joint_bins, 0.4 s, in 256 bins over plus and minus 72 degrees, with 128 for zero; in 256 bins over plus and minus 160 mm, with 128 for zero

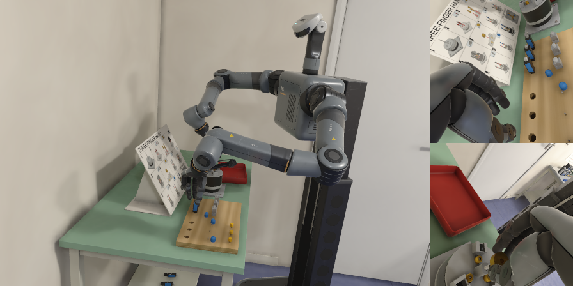R joints 72 58 -84 113 114 -93 -125, 393 -153 170, -2 4 -100, -98 -20 1, 16, tips 17 30 123, 25 62 124, 6 64 124, -14 43 56. L joints 17 58 -17 103 89 -75 -51, 526 278 172, 0 0 -100, -26 97 0, 24, tips 17 -27 124, 25 -67 125, 6 -67 125, -13 -40 67. Torso joints 758. Base. Camera 692 1313 679, -20 -94 -29, -98 18 8

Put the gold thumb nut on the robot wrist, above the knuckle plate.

127 126 127 127 126 128 127 4 127 122 131 129 131 129 128 130 129 128 128 128 128 128 128 128 128 128 128 65 128 128 128 128 128 128 128 128 128 128 128 128 128 128 128 128
